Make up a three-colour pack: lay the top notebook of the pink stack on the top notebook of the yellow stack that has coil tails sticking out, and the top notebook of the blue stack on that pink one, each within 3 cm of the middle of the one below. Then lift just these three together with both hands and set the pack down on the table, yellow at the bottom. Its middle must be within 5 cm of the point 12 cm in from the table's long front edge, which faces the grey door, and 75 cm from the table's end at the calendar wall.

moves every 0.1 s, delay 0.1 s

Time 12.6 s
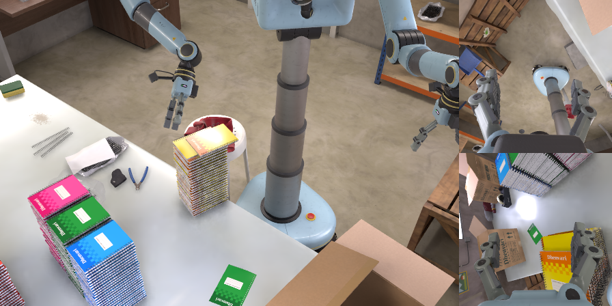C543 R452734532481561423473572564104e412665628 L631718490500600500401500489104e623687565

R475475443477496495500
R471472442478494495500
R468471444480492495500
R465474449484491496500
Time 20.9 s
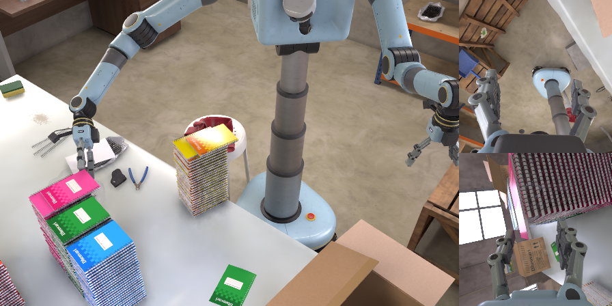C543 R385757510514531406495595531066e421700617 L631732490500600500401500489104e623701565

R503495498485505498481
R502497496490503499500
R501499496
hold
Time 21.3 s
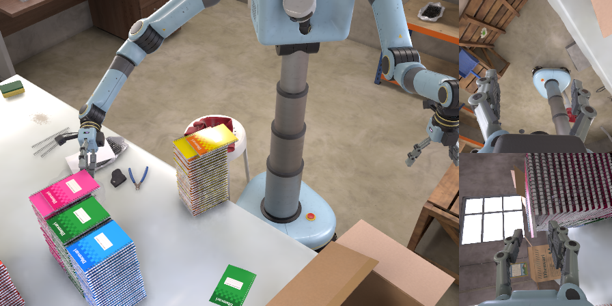C543 R386755509508511401499599511041e425706617 L631732490500600500401500489104e623701565

hold
hold
R501500500500500500460
hold
hold
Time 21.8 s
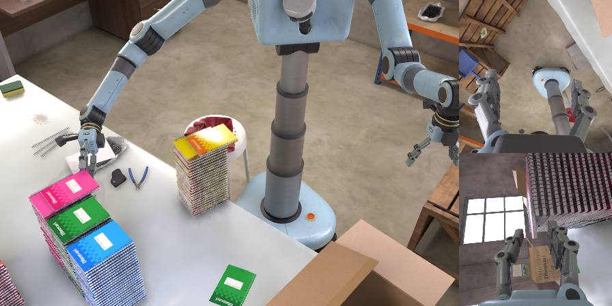C543 R386755508508511401499599511038e426707617 L631732490500600500401500489104e623701565

hold
R500499501
hold
hold
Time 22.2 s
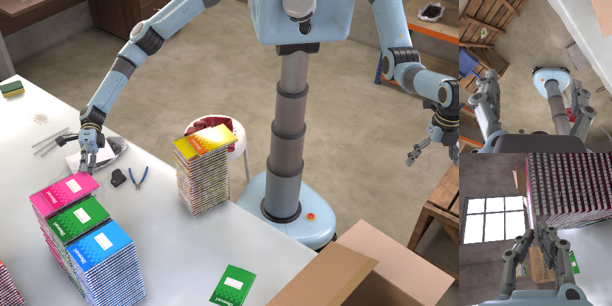C543 R386755508508511401499599511006e426707617 L631732490500600500401500489104e623701565

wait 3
R500497500 L500497500
R500491500e500492500 L500491500e500492500
R500485500e501485499 L500485501e500484500
R501483501e502484498 L500483501e500482501
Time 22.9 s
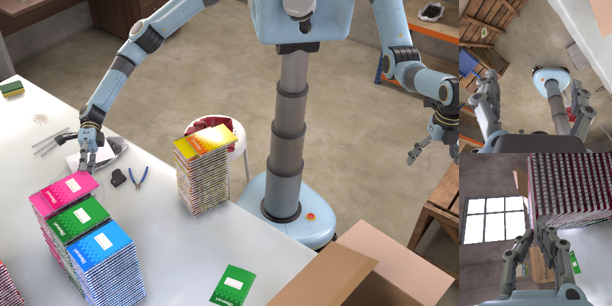C543 R386753508508511401499599511006e425705617 L631730490500600500401500489104e623700565

R501489501e501489499 L501490501e500489501
hold
L500500500
R500499500
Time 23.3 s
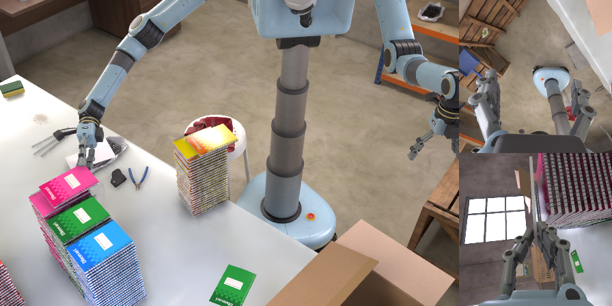C543 R386749508508511401499599511006e426701617 L631726490500600500401500489104e623695565

hold
hold
R504497503499500500500
R509496507498501500500
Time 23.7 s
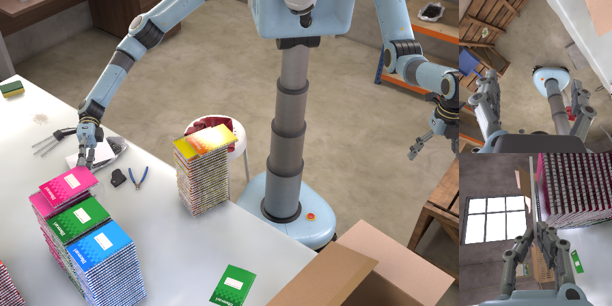C543 R386749508508511401499599511006e426701617 L631726490500600500401500489104e622695565

R520494514498501500500
R531491520498501500500
R541490524498500500500
R546491526
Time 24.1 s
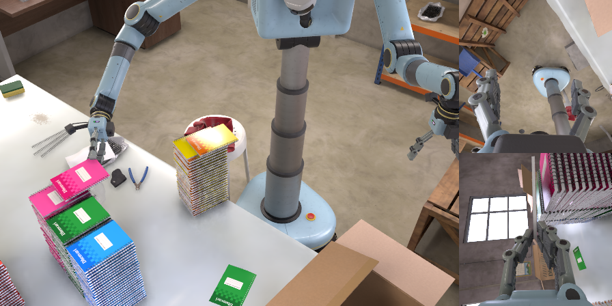C543 R396746514505509401499600509006e422695627 L631726490500600500401500489104e623695565

R548491526498500500500
R548490526
R547489526498500500500
R547489526
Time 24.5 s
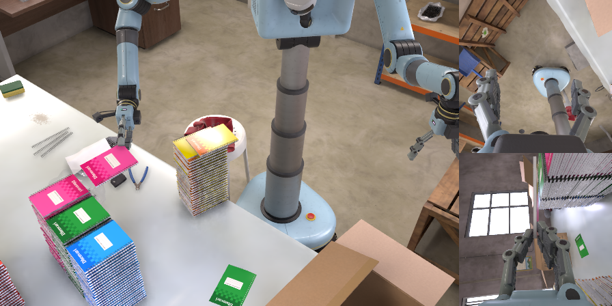C543 R416744526504508400500600508006e416682636 L631726490500600500401500489104e623695565

R547490526498500500500
R547491525497500500500
R547494525
R547496526
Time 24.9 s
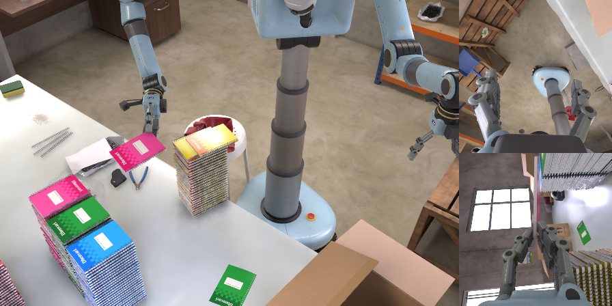C543 R435741537503506400500600506006e414675640 L631726490500600500401500489104e622695565

R548498527
R548500526498500500500
R547501526
R547502526
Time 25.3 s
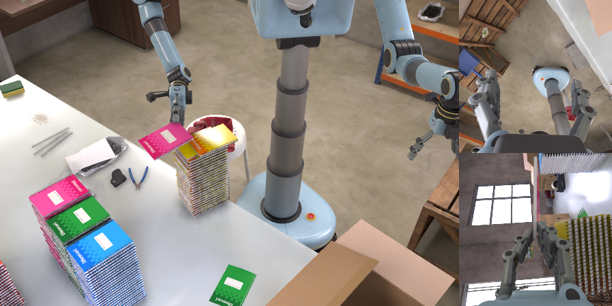C543 R455741548502505400500600505006e423685657 L631726490500600500401500489104e622695565

R548502526499499500500
R548502526
R546503525499499500500
R542503523499499500500
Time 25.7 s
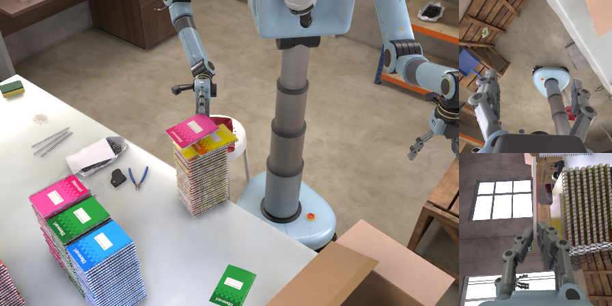C543 R474742560502504400500600504006e447697679 L631726490500600500401500489104e623695565

R531502517
R520502510
R510502504
hold
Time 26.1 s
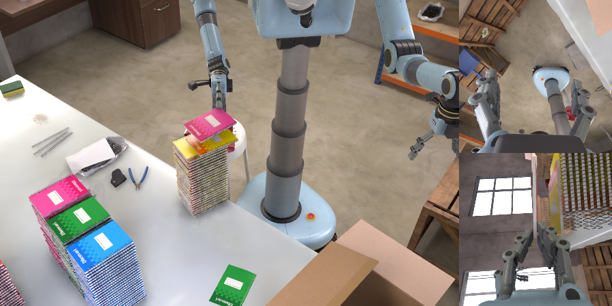C543 R486743567502504400500600504006e469699690 L631726490500600500401500489104e623695565

hold
hold
R500505500
R500510500
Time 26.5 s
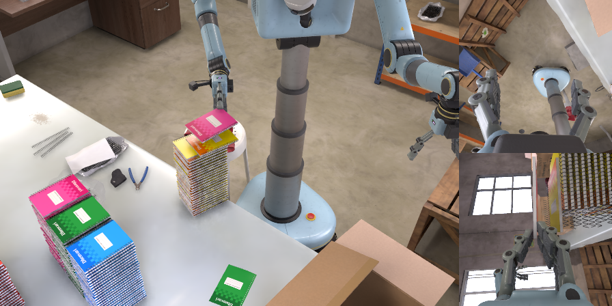C543 R486743567503503400500600503006e470699690 L631726490500600500401500489104e622695565

R500516500
R500521500500501501500
R500520500
R500515500
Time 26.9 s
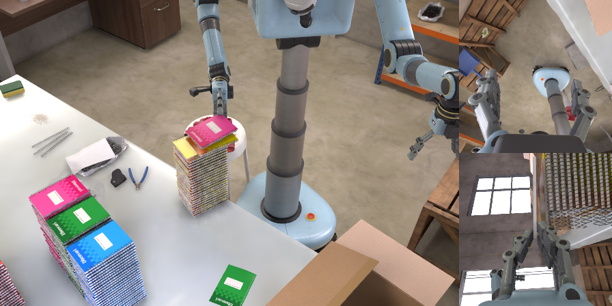C543 R486751567502503400500600503006e473703689 L631726490500600500401500489104e622695565

R500509500
R500505500500500500530
R500502500
hold
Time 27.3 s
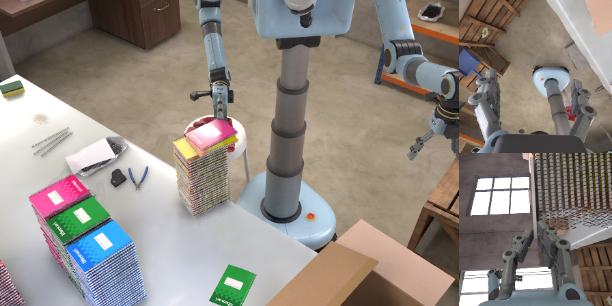C543 R486754566502503400499600503010e474705687 L631726490500600500401500489104e622695565

hold
hold
hold
R500500501
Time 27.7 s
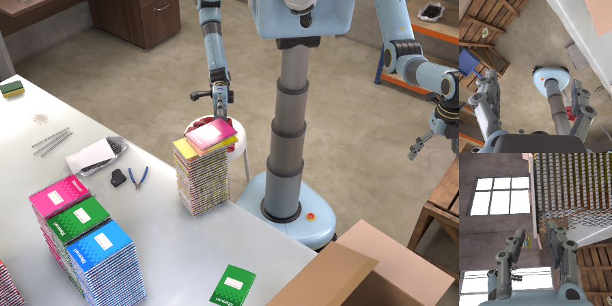C543 R486754566502503400499600503036e475705687 L631726490500600500401500489104e622695565

R500501507
R500501513
R500500518
R499499520500500500473
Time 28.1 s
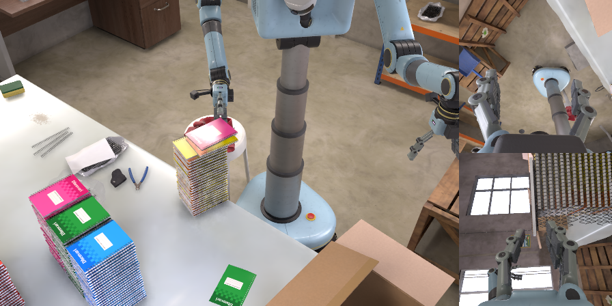C543 R486754570502503400499600503036e475704689 L631726490500600500401500489104e622695565

R499497514
R500495506500500500466
R500494501
R500494500
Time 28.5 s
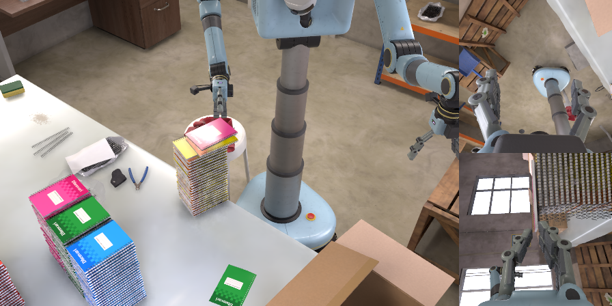C543 R486753575502503400499600503004e475700692 L631726490500600500401500489104e622695565

hold
hold
hold
R501499491500499499500
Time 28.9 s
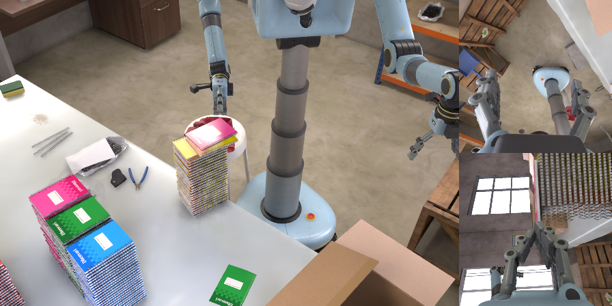C543 R486752575502503400499600503000e474699692 L631726490500600500401500489104e622695565

R501498482
R501499478
R501499479
R502499484
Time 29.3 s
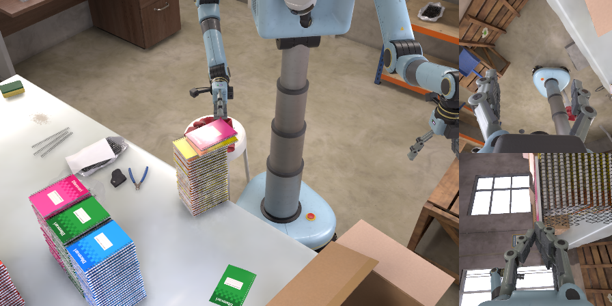C543 R486752568503503400500600503000e473702689 L631726490500600500401500489104e623695565

R501499490
R500500495
hold
hold
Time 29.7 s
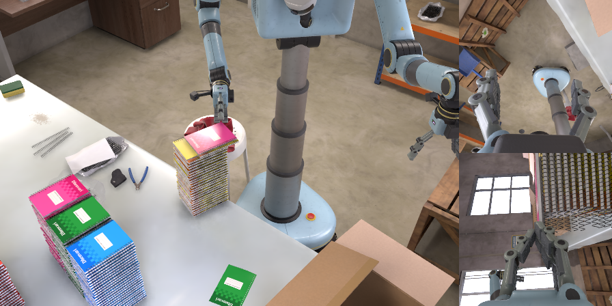C543 R487752564503503400500600503000e473706687 L631726490500600500401500489104e622695565

hold
hold
R499496507
R498492512
R500484506498496499500
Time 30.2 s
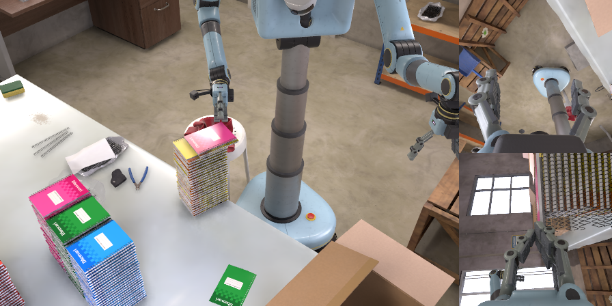C543 R486751565503503400500600503000e473705687 L631726490500600500401500489104e623695565

R504477492496492497500
R509474473494488496500
R513473459493485495500
R514474451494483496500
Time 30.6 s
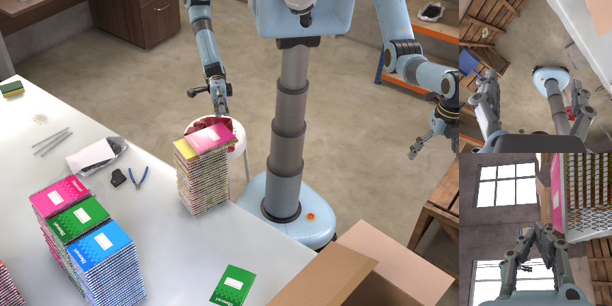C543 R489742559516497401505600498000e464703685 L631726490500600500401500489104e623695565

R514476449496483496510
R509480448499484497509
R503485449501485499525
R493492450503489500500
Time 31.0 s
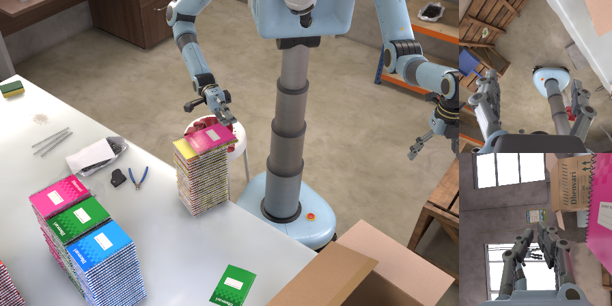C543 R494732538539491408511599495008e450711665 L631726490500600500401500489104e622695565

R484499450505493501533
R476504451506497502500
R471507452506501502526
R466509454506504502500
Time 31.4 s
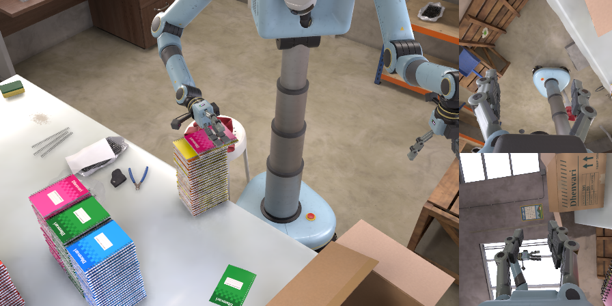C543 R487732518548498412509600502044e439713644 L631726490500600500401500489104e622695565

R463510456506505502521
R460511458506506502500
R458512460506507501522
R457513461507507501500
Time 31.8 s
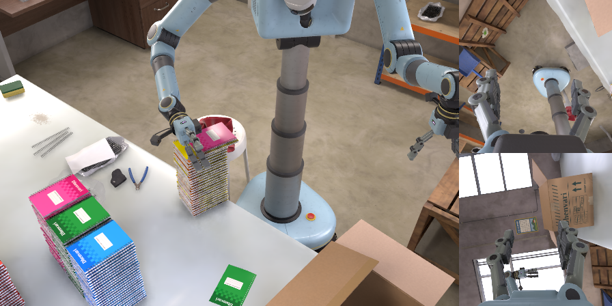C543 R472736499543506410506599510072e437714630 L631726490500600500401500489104e622695565

R457514463508508502523
R457516464509508502500
R457518466510509502514
R457520467512509502500
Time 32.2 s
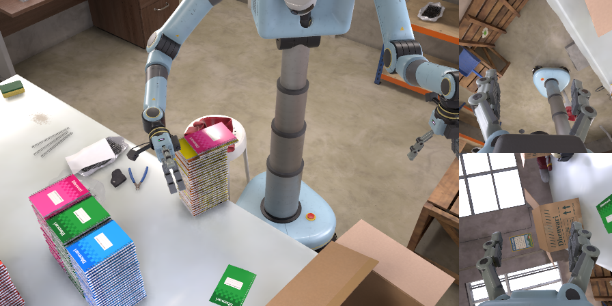C543 R455741483534517407506598520101e439715616 L631726490500600500401500489104e622695565

R460522470513509502500
R463523473515509502500
R467523476516509502500
R470518480517508503500
